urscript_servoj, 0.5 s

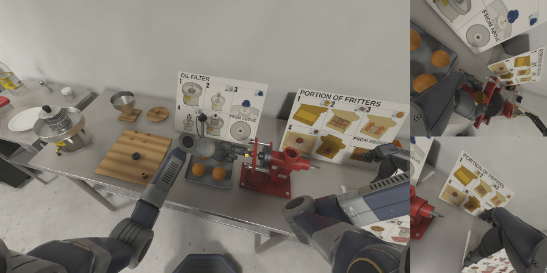R joints 22 36 39 116 -1 -114 -37, 358 -477 1071, 0 0 -100, 91 -42 0, 96, tips 15 -12 123, 21 106 124, 4 106 125, -13 107 122, -28 104 102. L joints -12 25 -12 74 59 -65 72, 485 -151 991, -25 -97 0, -58 16 80, 32, tips 15 -23 124, 23 -70 125, 6 -71 126, -10 -41 65, -21 -38 57. Torso joints 670. Base. Head 0 50. Camera 110 -1 1527, 64 0 -77, 0 -100 0
servoj([0.3880, 0.6362, 0.6790, 2.0180, -0.0175, -1.9955, -0.6474]) # right
rq_move(0) # right
set_thumb([0.015, -0.012, 0.123]) # right
set_index([0.021, 0.106, 0.124]) # right
set_middle([0.004, 0.106, 0.125]) # right
set_ring([-0.013, 0.107, 0.122]) # right
set_little([-0.028, 0.104, 0.102]) # right
servoj([-0.2065, 0.4408, -0.2179, 1.2834, 1.0282, -1.1406, 1.2522]) # left
rq_move(170) # left
set_thumb([0.015, -0.023, 0.124]) # left
set_index([0.023, -0.070, 0.125]) # left
set_middle([0.006, -0.071, 0.126]) # left
set_ring([-0.010, -0.041, 0.065]) # left
set_little([-0.021, -0.038, 0.057]) # left
set_torso([0.670])
set_base([0.000, 0.000, 0.0000])
set_head([0.0021, 0.8706])

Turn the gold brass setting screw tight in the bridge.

servoj([0.3891, 0.6366, 0.6795, 2.0199, -0.0168, -1.9977, -0.6484]) # right
servoj([-0.2647, 0.8325, -0.1752, 0.7799, 1.0973, -1.6866, 1.9564]) # left
rq_move(193) # left
set_thumb([0.015, -0.027, 0.125]) # left
set_index([0.023, -0.067, 0.126]) # left
set_middle([0.006, -0.065, 0.126]) # left
set_little([-0.021, -0.038, 0.059]) # left
set_base([0.000, 0.000, 0.0001])
